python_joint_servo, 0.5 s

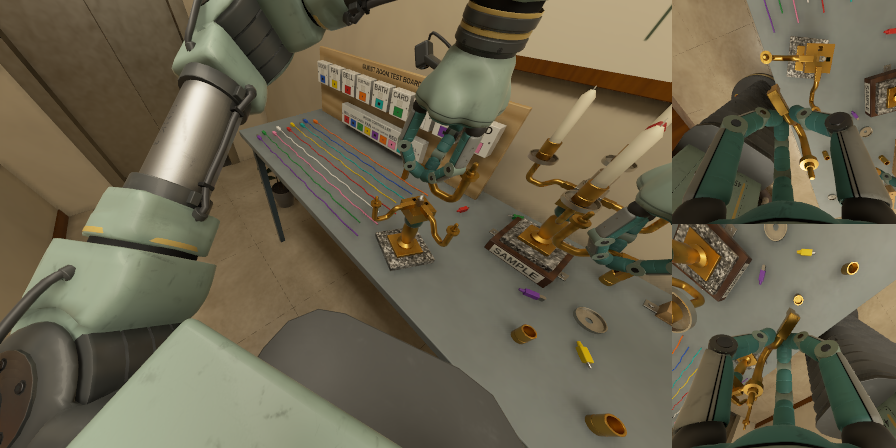R joints 127 46 -100 116 -105 117 43, 413 -219 248, 8 -5 -100, -97 24 -9, 5, tips 0 -19 146, 5 3 145, -6 3 145. L joints 117 15 -77 98 -122 143 16, 411 41 308, 9 9 -99, 95 -29 6, 5, tips 0 15 146, 6 -7 143, -4 -6 143. Torso joints 323. Base. Camera 100 38 497, 61 30 -73, 44 -90 0
right.servo_j([2.217, 0.797, -1.745, 2.019, -1.825, 2.046, 0.755])
right.gripper.move(0.005)
right.move_thumb(0.000, -0.019, 0.146)
right.move_index(0.005, 0.003, 0.145)
right.move_middle(-0.006, 0.003, 0.145)
left.servo_j([2.049, 0.258, -1.338, 1.710, -2.126, 2.490, 0.274])
left.gripper.move(0.005)
left.move_thumb(0.000, 0.015, 0.146)
left.move_index(0.006, -0.007, 0.143)
left.move_middle(-0.004, -0.006, 0.143)
torso.move(0.323)
base.move(0.000, 0.000, 0.000)

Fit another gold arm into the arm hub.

right.servo_j([2.216, 0.805, -1.747, 2.018, -1.827, 2.043, 0.747])
right.gripper.move(0.011)
right.move_thumb(0.000, 0.000, 0.136)
right.move_index(-0.018, -0.011, 0.126)
right.move_middle(0.017, -0.010, 0.126)
left.servo_j([2.051, 0.248, -1.342, 1.699, -2.127, 2.490, 0.271])
left.move_thumb(0.000, -0.005, 0.135)
left.move_index(-0.011, 0.006, 0.129)
left.move_middle(0.011, 0.007, 0.129)
base.move(-0.003, 0.052, 0.099)
